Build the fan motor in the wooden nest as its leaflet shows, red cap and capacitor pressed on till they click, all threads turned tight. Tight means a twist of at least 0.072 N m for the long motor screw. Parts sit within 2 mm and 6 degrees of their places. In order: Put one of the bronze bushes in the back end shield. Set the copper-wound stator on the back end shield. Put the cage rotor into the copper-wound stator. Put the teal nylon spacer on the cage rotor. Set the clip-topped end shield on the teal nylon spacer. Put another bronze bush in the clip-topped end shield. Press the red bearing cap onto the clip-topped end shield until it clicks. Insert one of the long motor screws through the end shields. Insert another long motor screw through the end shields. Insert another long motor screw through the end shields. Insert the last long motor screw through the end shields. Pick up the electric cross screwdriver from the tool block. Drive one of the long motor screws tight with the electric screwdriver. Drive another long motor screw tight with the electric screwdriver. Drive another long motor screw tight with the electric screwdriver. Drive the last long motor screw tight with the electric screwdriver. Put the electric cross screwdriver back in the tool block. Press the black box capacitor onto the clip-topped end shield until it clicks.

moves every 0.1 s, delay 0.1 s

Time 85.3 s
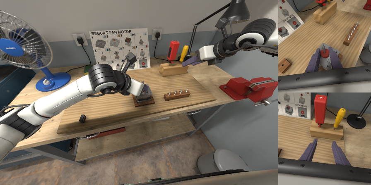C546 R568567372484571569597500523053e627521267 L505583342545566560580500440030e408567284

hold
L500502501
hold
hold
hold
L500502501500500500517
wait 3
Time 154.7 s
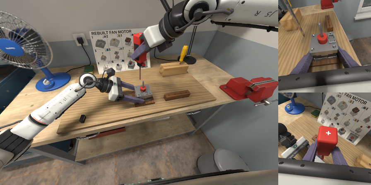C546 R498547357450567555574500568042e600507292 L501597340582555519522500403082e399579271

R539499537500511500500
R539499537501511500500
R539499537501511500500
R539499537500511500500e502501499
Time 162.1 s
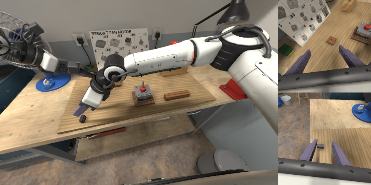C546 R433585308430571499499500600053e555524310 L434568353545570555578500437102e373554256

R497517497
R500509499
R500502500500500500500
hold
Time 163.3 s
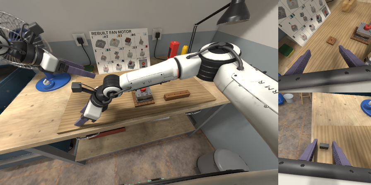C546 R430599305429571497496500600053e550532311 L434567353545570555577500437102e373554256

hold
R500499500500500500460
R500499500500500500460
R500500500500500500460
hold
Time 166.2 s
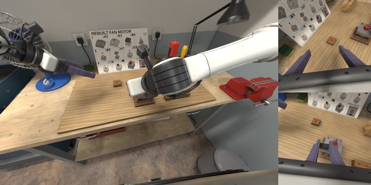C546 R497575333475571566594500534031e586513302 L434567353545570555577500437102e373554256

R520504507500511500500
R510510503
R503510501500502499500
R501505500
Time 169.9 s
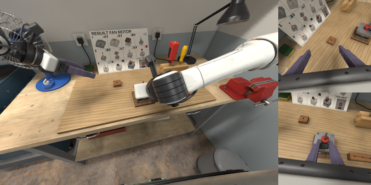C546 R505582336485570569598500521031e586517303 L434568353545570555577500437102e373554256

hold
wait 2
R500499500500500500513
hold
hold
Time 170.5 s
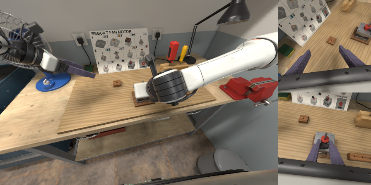C546 R505582336485571569598500521039e587517303 L434567353545570555577500437102e373554256

hold
R500495500e500493498
R500485500
R500473499 L500500500
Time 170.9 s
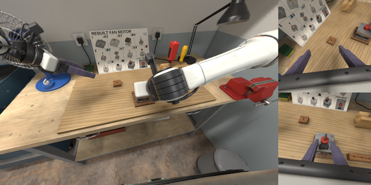C546 R505580336485571569598500521044e587516303 L434567353545570555577500437102e373554256

R500462500
R500460500
R500464500e503481490
R500472500
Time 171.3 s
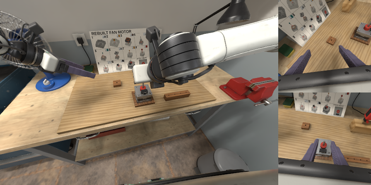C546 R505563336485571569598500521044e589506298 L434567353545570555577500437102e373554256

R500481500
R500490501
R500496500
hold
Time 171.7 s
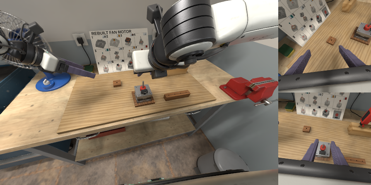C546 R505557336485571569598500521044e589504297 L434567353545570555577500437102e373554257

hold
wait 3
R500501501
hold
hold
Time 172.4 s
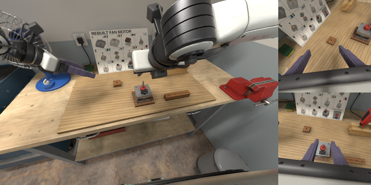C546 R505557336485571569598500521044e589504297 L434567353545570555577500437102e373554257

hold
hold
hold
hold
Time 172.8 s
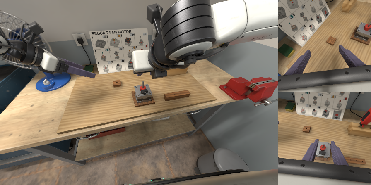C546 R505557336485571569598500521044e589504297 L434567353545570555577500437102e373554257

hold
hold
hold
hold
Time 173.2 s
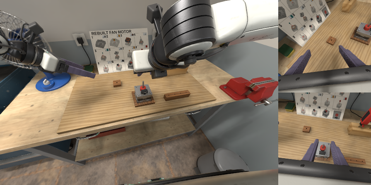C546 R505557336485571569598500521044e589504297 L434567353545570555577500437102e373554257

done
